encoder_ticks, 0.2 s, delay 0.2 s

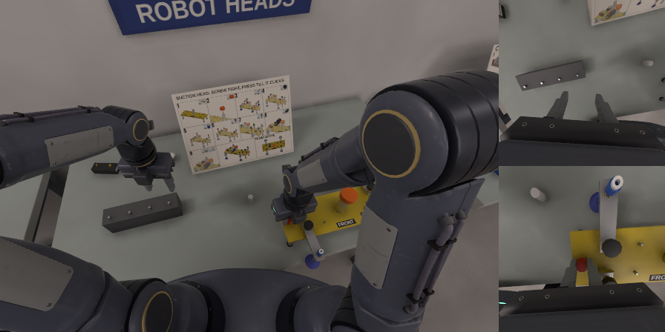R joints -49 36 -33 130 1 26 1, 321 -108 947, 0 0 -100, 30 -95 0, 18. L joints 2 7 3 118 -25 58 15, 358 252 1066, 0 0 -100, 0 -100 0, 51. Torso joints 592. Base. Head 1 54. Camera 45 3 1596, 59 1 -81, 3 -100 0
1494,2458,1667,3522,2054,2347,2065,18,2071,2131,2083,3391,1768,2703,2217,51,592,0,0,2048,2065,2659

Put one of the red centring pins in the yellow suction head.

1511,2480,1679,3523,2060,2321,2059,1,2071,2131,2083,3389,1769,2706,2216,51,591,0,0,2048,2065,2659
